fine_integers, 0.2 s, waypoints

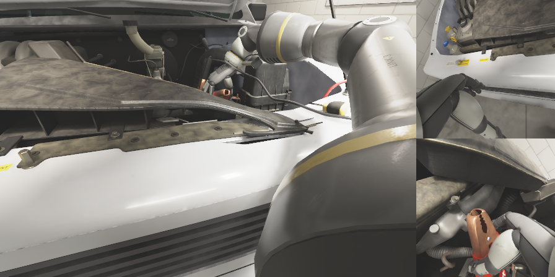R 632 -622 878, 2 -13 -99, 73 68 -8, 42, tips 14 6 105, 18 55 105, 4 66 105, -10 78 102, -24 74 92. L 529 -74 1091, -29 0 -96, -96 0 29, 81, tips 13 10 103, 18 -89 104, 3 -89 105, -11 -90 102, -24 -88 86. Camera 367 -78 1115, 41 -73 -54, -87 -49 0
63183,-62240,87829,12095,28206,-1764,4228,1395,585,10481,1819,5502,10450,377,6644,10487,-1005,7755,10196,-2400,7397,9195,52915,-7370,109118,20654,-20633,-3039,8060,1261,1031,10331,1775,-8900,10427,334,-8949,10526,-1055,-9013,10209,-2359,-8788,8574

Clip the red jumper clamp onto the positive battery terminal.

63195,-62215,87890,12004,28185,-1851,2754,1193,2607,10207,1772,4855,10312,362,6250,10400,-1007,7408,10200,-2123,7148,9257,52898,-7435,109068,20681,-20703,-2880,8060,1261,1031,10331,1775,-8900,10427,334,-8949,10526,-1055,-9013,10209,-2359,-8788,8573
